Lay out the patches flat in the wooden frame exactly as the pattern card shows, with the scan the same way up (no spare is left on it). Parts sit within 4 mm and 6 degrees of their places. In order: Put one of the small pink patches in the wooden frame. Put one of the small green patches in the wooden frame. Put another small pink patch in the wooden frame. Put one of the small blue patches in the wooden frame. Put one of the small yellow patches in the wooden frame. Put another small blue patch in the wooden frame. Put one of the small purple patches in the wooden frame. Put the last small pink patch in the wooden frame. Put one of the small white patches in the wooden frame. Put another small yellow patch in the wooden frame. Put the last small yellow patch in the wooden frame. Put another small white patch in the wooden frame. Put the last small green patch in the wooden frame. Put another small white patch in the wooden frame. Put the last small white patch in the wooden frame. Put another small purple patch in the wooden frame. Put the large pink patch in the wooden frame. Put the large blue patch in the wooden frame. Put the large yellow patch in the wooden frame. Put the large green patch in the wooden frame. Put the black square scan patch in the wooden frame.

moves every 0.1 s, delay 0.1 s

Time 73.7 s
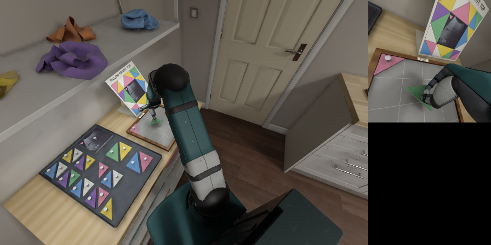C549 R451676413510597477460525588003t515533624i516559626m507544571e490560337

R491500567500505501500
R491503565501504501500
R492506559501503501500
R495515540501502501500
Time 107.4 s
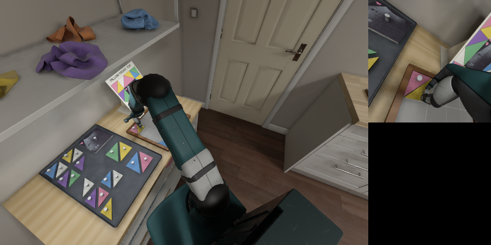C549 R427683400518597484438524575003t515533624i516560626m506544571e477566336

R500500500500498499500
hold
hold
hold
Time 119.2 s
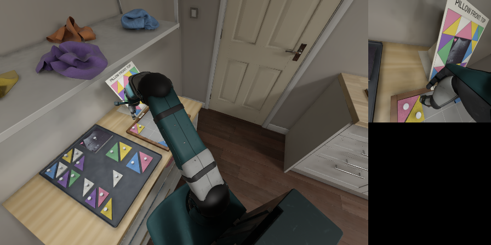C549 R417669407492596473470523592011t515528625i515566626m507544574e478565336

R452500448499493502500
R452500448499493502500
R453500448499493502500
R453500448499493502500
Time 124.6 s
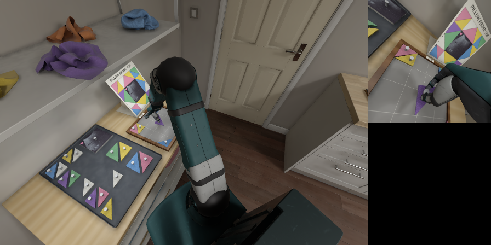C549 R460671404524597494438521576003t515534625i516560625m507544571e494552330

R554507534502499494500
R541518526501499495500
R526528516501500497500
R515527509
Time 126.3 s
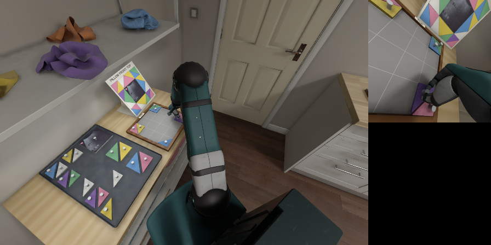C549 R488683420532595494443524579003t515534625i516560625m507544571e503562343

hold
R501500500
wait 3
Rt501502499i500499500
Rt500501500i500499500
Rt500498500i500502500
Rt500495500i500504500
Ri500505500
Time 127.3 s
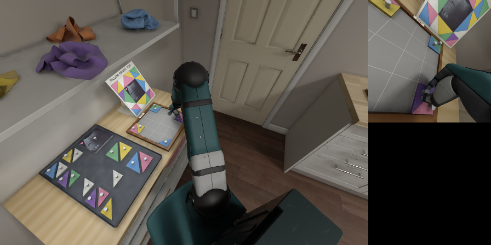C549 R489683420531595493444524579004t515533625i516560626m507544571e503562344

hold
Ri499504500
Rt500499500
R500495500t500498500i499505500m500500501
R500485500t500499500m500500502
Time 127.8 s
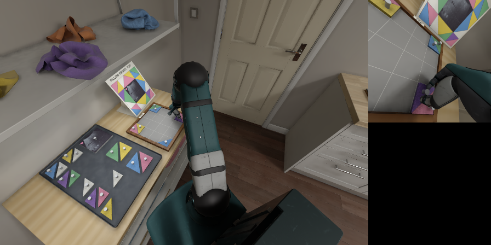C549 R489683420531595493444524579010t515529625i515564625m507544571e503561344

R495474493500499500500i500501500
R487465482500498500500i500498500m500500502
R477470468499496501500
R469484455499493501500
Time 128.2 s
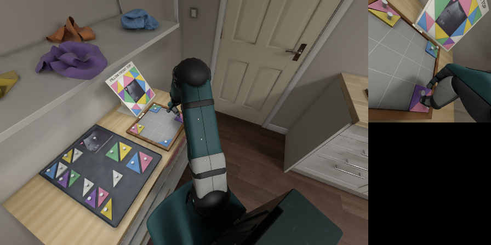C549 R486673417531595494443524578012t515528625i515567625m507544573e503555337

R463496447499490500500
R460499444499489501500
R459500443499489501500
R459501443498489501500
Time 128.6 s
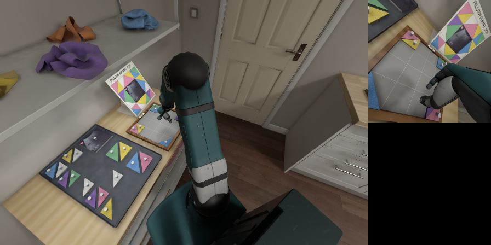C549 R472669397531595498433524571012t515528625i515566625m507544574e499547325

R458501443498488501500
R458500443498486501500
R457500442499485501500
R457501441498485501500
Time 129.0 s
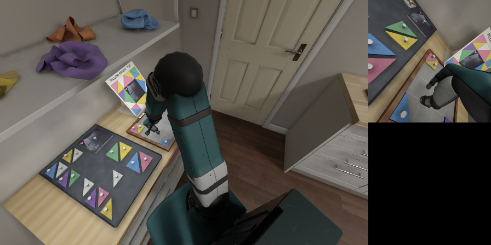C549 R456669375530595502422524557012t515528625i515566625m507544574e494542314

R457501441498485501500
R457500441498484501500
R458500441498484500500
R458500441498484500500
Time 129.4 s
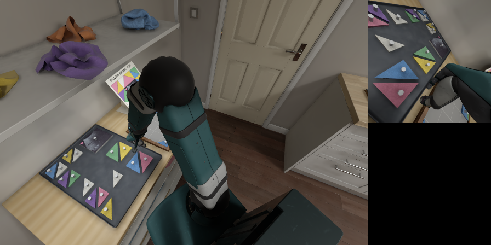C549 R439669352529596507411524538012t515528625i515566625m507544574e490540305

R457501440499484501500
R457501439499484501500
R457500439498484500500
R458500439498485500500
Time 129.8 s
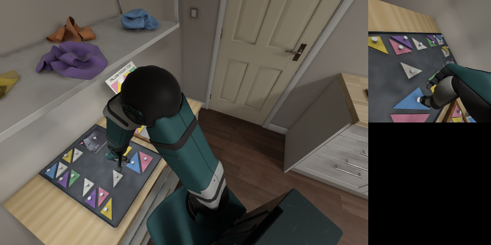C549 R423669330526596512404524516012t515528625i515566625m507544574e484541298

R459504440499485501500
R462510443499486501500
R469517453499490500500
R480525469499494500500
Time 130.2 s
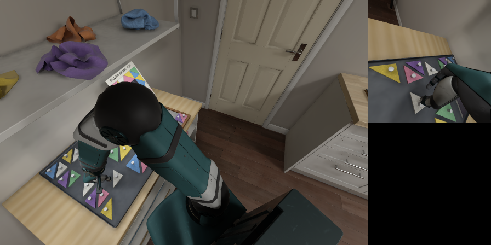C549 R406671307523596516403524495012t515528625i515566625m507544574e475544291

R489524483
R495515492
R499506496
R500503498
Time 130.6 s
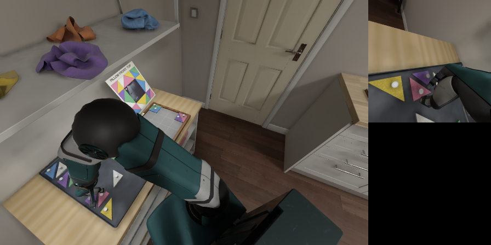C549 R401679299523596516404525490012t515528625i515566625m507544574e466549289

hold
hold
hold
hold
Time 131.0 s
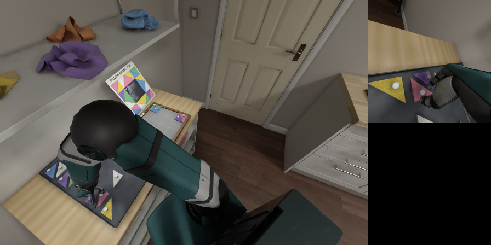C549 R400680299522596516404524490012t515528625i515566625m507544574e465549289

R500505500
R500510500
R500512500
R500511499500499500500t500506499i500496500
R499508499
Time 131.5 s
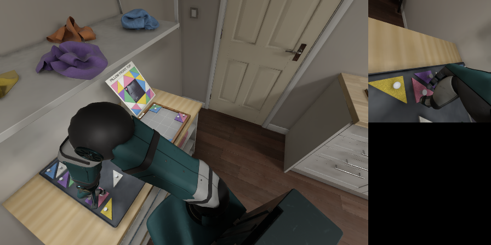C549 R400683299523596516404524490012t515528625i515566625m507544574e463551289

Rt500506500i500495500
R500501501t500504500i500495500
Rt500503500i500495500
Rt500501500i500499500
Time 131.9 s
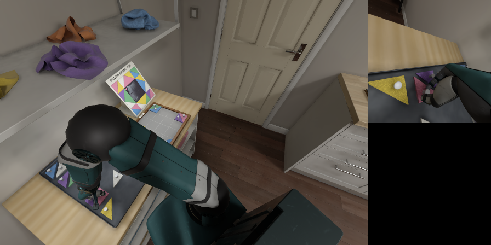C549 R400685299522596517404524489004t515534625i515561626m507544574e462553289

Rt500502499i500498499m499500499
Rm500500498
Rt501505499i501496499m500500497
R500498500
R501489500500500500500
R503477503501499499500
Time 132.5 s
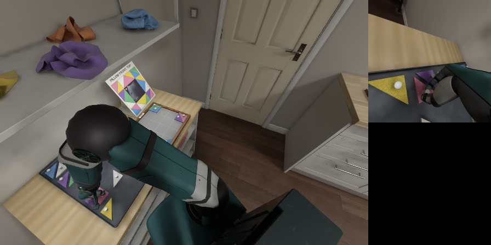C549 R400685299522596517404524489002t515534624i516560626m507544571e462552289

R510468512503493496500
R518465523506487491500
R527476536508481487500
R535490546508475483500
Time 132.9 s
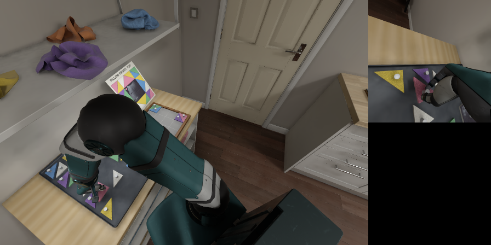C549 R404674304526594523407530481002t515535625i516560626m507544571e471546290

R539500551506473482500
R540501553503473482500
R541501554500473482500
R541501554497473484500
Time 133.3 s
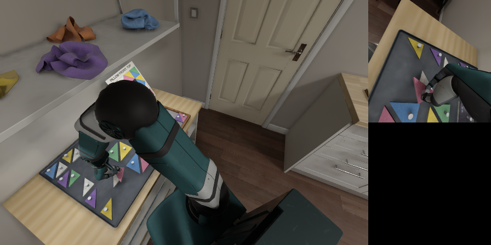C549 R420671323535584542429553454002t515535625i516560626m507544571e475545297

R542501554494474485500
R542500553491475487500
R542500553488476489500
R541500552486477491500
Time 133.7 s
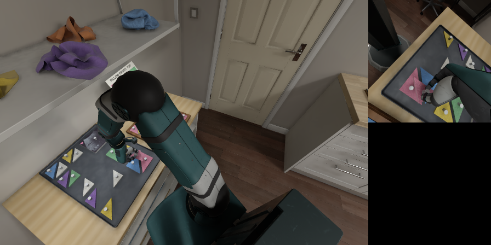C549 R437671345534580549463560429002t515535625i516560626m507544571e477547308

R540500552484478493500
R539500551482479496500
R538502550481480499500
R534506546482482502500
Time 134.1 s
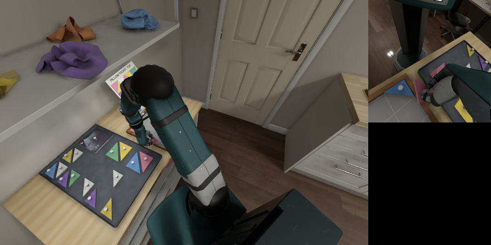C549 R455671368527587540494543410002t515535625i516560626m507544571e481553323

R523518532487487502500
R511528517492493501500
R503527505
R502519501500500500500
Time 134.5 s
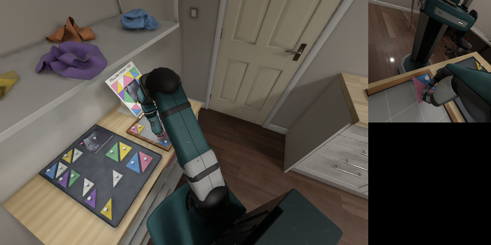C549 R466677381518595526511524404002t515535625i516560626m507544571e483563337

R502510499
R502505499
R500502500
R500502500
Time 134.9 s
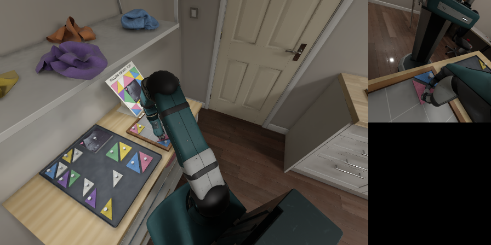C549 R467683382518595526511524404002t515535625i516560626m507544571e483566340

hold
R500501500
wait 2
R502501496
R503501493500499500500
hold
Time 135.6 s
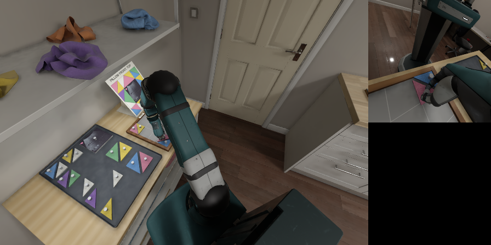C549 R468683381518595526511524404002t516534625i516559625m507544571e483566339

R501501497
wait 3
Rt500502500i500499500
Rt500499500i500499500
Rt500498500i500502500
Rt500496500i500504500
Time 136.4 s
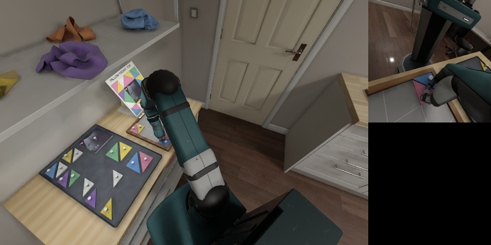C549 R468683380518595526512524404004t516532625i516559626m507544571e483565339

Rt500496500i500505500
hold
hold
Ri499503500
R500494499t500499499i499504500m500500501
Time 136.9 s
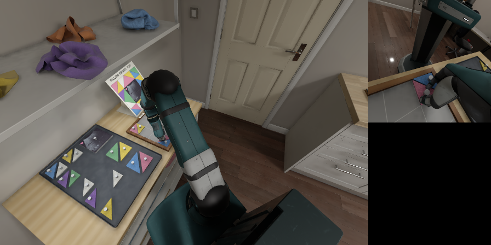C549 R468683380518595526512524404010t515528625i516562625m507544571e483565339

R500484499i499505500m500500502
R494475493500498500500t500500499i499502500
R484470482500495499500m500500502
R471475469500491499500i500499500
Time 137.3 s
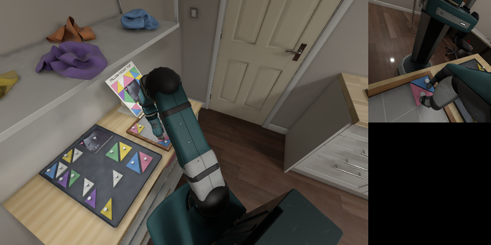C549 R466676377517595526514524404012t515528624i515567625m507544573e484561336

R461488458500488498500
R456497452500486498500
R456500451500485498500
R457500452500485498500
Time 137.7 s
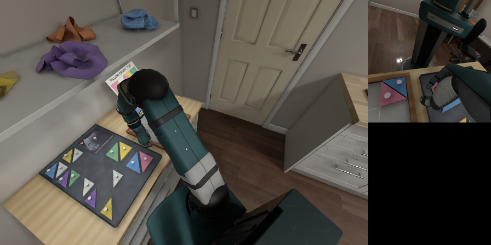C549 R449671360515594530531524408011t515528624i515566625m507544574e477556324

R457501453500485498500
R456501453501485499500
R457501453501485499500
R457502454501485499500
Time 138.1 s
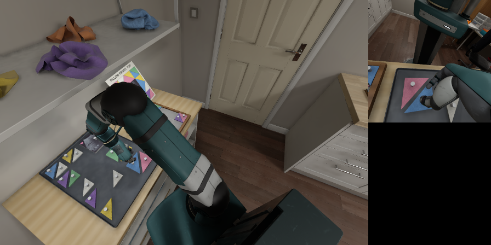C549 R430671339511593534551524418011t515528624i515566625m507544574e466557312

R458506456501486499500
R465512464501489499500
R477521477500493499500
R489522490
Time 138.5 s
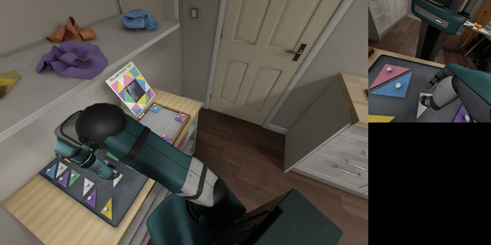C549 R414674321507593537565524428011t515528624i515566625m507544574e455562301

R496515499500499501500
R499507502
hold
hold
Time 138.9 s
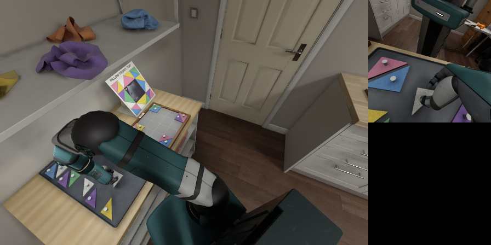C549 R412680320506593537566524429011t515528624i515566625m507544574e451566300

hold
R501500500
hold
R500500500
R500503500
